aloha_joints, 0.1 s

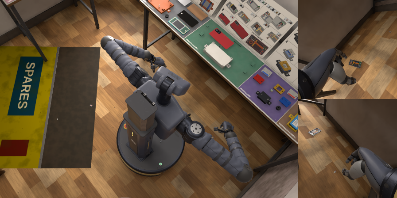R joints 80 84 -124 120 44 -17 40, 381 -310 439, -6 13 -99, 91 42 0, 12, tips 15 28 124, 15 65 125, 6 44 74, -10 40 66, -22 39 59. L joints 33 87 -75 118 60 -18 20, 380 331 439, -6 -13 -99, -91 42 0, 53, tips 15 -1 124, 15 -93 126, 6 -44 74, -10 -40 66, -21 -39 59. Torso joints 340. Base. Camera -400 -314 2164, 29 27 -92, 74 -67 4
[0.582, 1.518, -1.306, 2.052, 1.054, -0.314, 0.349, 0.55, 0.015, -0.001, 0.124, 0.015, -0.093, 0.126, 0.006, -0.044, 0.074, -0.010, -0.040, 0.066, -0.021, -0.039, 0.059, 1.399, 1.470, -2.166, 2.090, 0.765, -0.296, 0.691, 0.12, 0.015, 0.028, 0.124, 0.015, 0.065, 0.125, 0.006, 0.044, 0.074, -0.010, 0.040, 0.066, -0.022, 0.039, 0.059, 0.340, 0.000, 0.000, 0.000]

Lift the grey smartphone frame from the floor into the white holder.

[0.593, 1.527, -1.308, 2.061, 1.067, -0.320, 0.342, 0.55, 0.015, -0.001, 0.124, 0.015, -0.092, 0.125, 0.006, -0.044, 0.074, -0.010, -0.040, 0.065, -0.021, -0.039, 0.059, 1.425, 1.480, -2.178, 2.101, 0.798, -0.307, 0.660, 0.12, 0.015, 0.027, 0.125, 0.015, 0.065, 0.125, 0.006, 0.043, 0.074, -0.010, 0.040, 0.066, -0.021, 0.039, 0.060, 0.314, 0.000, 0.000, 0.000]
